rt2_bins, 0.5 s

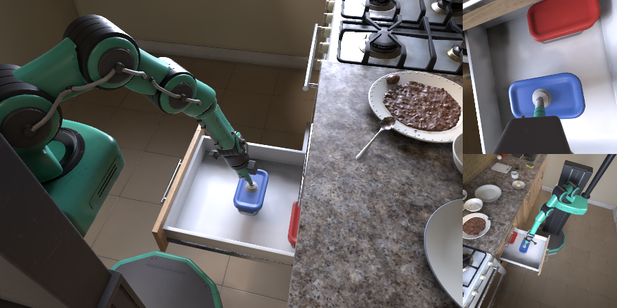R 438 -290 85, 17 -23 -96, -98 9 -20, 0. Camera -236 -421 1061, 63 19 -76, 24 -97 -4

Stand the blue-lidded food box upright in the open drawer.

0 128 128 107 128 128 128 255
